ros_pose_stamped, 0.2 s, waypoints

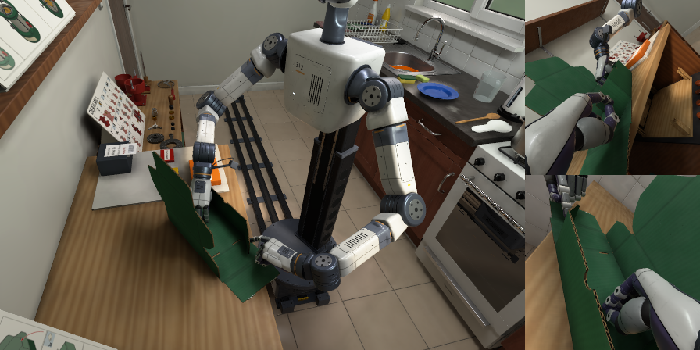R 550 -9 866, 7 7 -100, 68 73 10, 0, tips 13 43 122, 22 49 125, 3 49 124, -12 51 122, -28 53 109. L 505 236 867, 27 -47 -84, -11 85 -51, 0, tips 33 -78 94, 30 -111 121, 5 -40 64, -10 -37 59, -22 -38 54. Base. Camera 886 635 1654, -52 -57 -64, -77 64 5
right_pose: {position: {x: 0.5496, y: -0.0094, z: 0.8665}, orientation: {x: 0.365, y: 0.930, z: 0.046, w: 0.019}}
right_gripper: {position: 0.0000}
right_thumb: {thumb_x: 0.0134, thumb_y: 0.0429, thumb_z: 0.1221}
right_index: {index_x: 0.0225, index_y: 0.0494, index_z: 0.1254}
right_middle: {middle_x: 0.0032, middle_y: 0.0486, middle_z: 0.1243}
right_ring: {ring_x: -0.0124, ring_y: 0.0509, ring_z: 0.1218}
right_little: {little_x: -0.0275, little_y: 0.0530, little_z: 0.1091}
left_pose: {position: {x: 0.5048, y: 0.2364, z: 0.8667}, orientation: {x: -0.088, y: 0.955, z: -0.255, w: 0.120}}
left_gripper: {position: 0.0000}
left_thumb: {thumb_x: 0.0329, thumb_y: -0.0779, thumb_z: 0.0945}
left_index: {index_x: 0.0297, index_y: -0.1105, index_z: 0.1207}
left_middle: {middle_x: 0.0051, middle_y: -0.0401, middle_z: 0.0642}
left_ring: {ring_x: -0.0096, ring_y: -0.0374, ring_z: 0.0588}
left_little: {little_x: -0.0221, little_y: -0.0378, little_z: 0.0543}
base: {forward: 0.0000, left: 0.0000, turn_left: 0.000}

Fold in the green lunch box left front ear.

right_pose: {position: {x: 0.5487, y: -0.0104, z: 0.8593}, orientation: {x: 0.365, y: 0.930, z: 0.041, w: 0.016}}
right_thumb: {thumb_x: 0.0184, thumb_y: 0.0729, thumb_z: 0.1061}
right_index: {index_x: 0.0195, index_y: 0.0333, index_z: 0.1164}
right_middle: {middle_x: 0.0042, middle_y: 0.0416, middle_z: 0.1204}
right_little: {little_x: -0.0270, little_y: 0.0532, little_z: 0.1091}
left_pose: {position: {x: 0.5335, y: 0.2189, z: 0.8667}, orientation: {x: -0.054, y: 0.959, z: -0.255, w: 0.112}}
left_thumb: {thumb_x: 0.0328, thumb_y: -0.0781, thumb_z: 0.0952}
left_index: {index_x: 0.0284, index_y: -0.1103, index_z: 0.1209}
left_middle: {middle_x: 0.0051, middle_y: -0.0395, middle_z: 0.0641}
left_ring: {ring_x: -0.0096, ring_y: -0.0375, ring_z: 0.0587}
left_little: {little_x: -0.0227, little_y: -0.0373, little_z: 0.0546}
base: {forward: 0.0000, left: 0.0001, turn_left: 0.000}
